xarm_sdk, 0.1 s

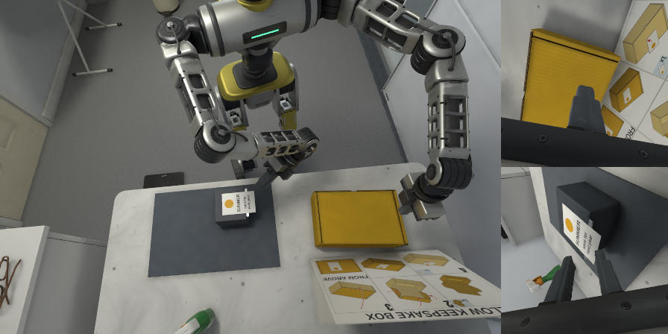R 390 -118 135, 24 -78 -58, -17 55 -82, 28. L 610 235 194, 13 -3 -99, 96 -23 13, 0. Base. Camera 656 -168 910, -40 4 -91, 29 95 -8
right.set_servo_cartesian([390.3, -117.6, 134.5, -125.1, -0.1, -162.8])
right.set_gripper_position(220)
left.set_servo_cartesian([610.0, 235.5, 194.0, 172.4, 0.0, 76.8])
left.set_gripper_position(0)
base.move(0.0, 0.0, 0.0)

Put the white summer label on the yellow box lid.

right.set_servo_cartesian([390.4, -119.6, 124.3, -123.7, 0.3, -162.8])
left.set_servo_cartesian([609.9, 235.2, 193.9, 172.4, 0.0, 76.8])
